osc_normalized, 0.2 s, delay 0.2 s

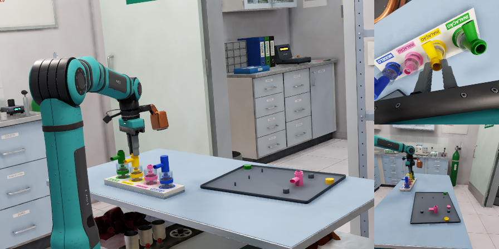R 540 271 127, 1 0 -100, 30 95 1, 20. Camera -708 -1081 530, 74 65 -17, 64 -76 -8

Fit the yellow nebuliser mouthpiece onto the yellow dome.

[0.004, 0.002, 0.066, 0.000, 0.000, 0.000, 0.74]
